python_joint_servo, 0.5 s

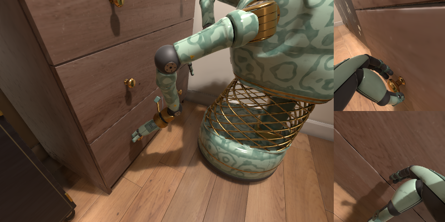R joints 111 -4 57 122 58 73 -45, 328 17 401, 0 0 -100, 100 0 0, 81, tips 13 -10 103, 18 89 104, 3 90 105. L joints 72 34 25 91 9 66 35, 385 310 219, 55 -15 -82, -24 -97 1, 41, tips 13 -13 104, 18 -67 105, 4 -68 105. Torso joints 205. Camera 58 673 705, 38 -70 -61, -88 -47 0
right.servo_j([1.938, -0.069, 0.993, 2.124, 1.017, 1.278, -0.783])
right.gripper.move(0.081)
right.move_thumb(0.013, -0.010, 0.103)
right.move_index(0.018, 0.089, 0.104)
right.move_middle(0.003, 0.090, 0.105)
left.servo_j([1.252, 0.595, 0.437, 1.580, 0.163, 1.149, 0.607])
left.gripper.move(0.041)
left.move_thumb(0.013, -0.013, 0.104)
left.move_index(0.018, -0.067, 0.105)
left.move_middle(0.004, -0.068, 0.105)
torso.move(0.205)

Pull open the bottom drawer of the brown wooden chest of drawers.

right.servo_j([1.938, -0.069, 0.992, 2.122, 1.018, 1.277, -0.784])
left.servo_j([1.207, 0.557, 0.454, 1.471, 0.184, 1.089, 0.602])
left.gripper.move(0.037)
left.move_thumb(0.013, -0.017, 0.104)
left.move_index(0.018, -0.061, 0.105)
left.move_middle(0.004, -0.063, 0.105)
